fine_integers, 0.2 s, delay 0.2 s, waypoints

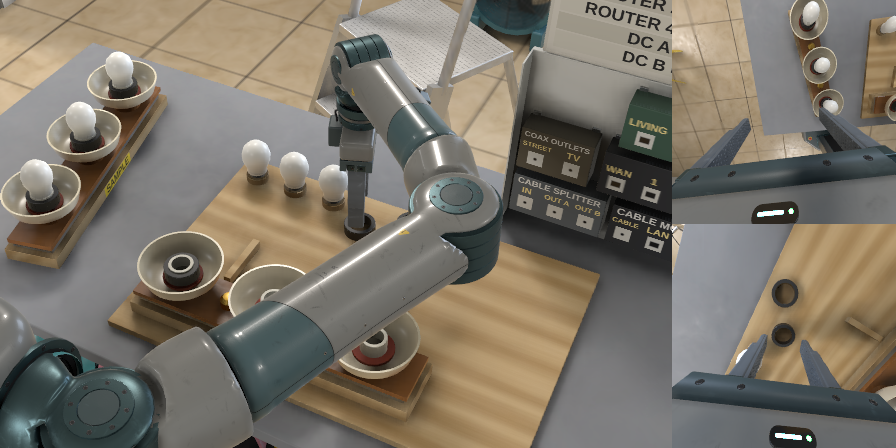R 707 -206 931, -2 0 -100, -95 -33 1, 62. L 564 410 1205, 0 0 -100, 0 -100 0, 128. Base. Camera -264 -633 1917, 65 31 -70, 43 -90 -1
70665,-20636,93128,25534,-18199,-237,6155,56420,41018,120481,31410,10,-20,12800,0,0,0

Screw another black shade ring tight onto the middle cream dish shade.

71005,-20745,92982,25784,-17866,-83,6155,56394,41000,120510,31413,11,-6,12800,3,-36,0
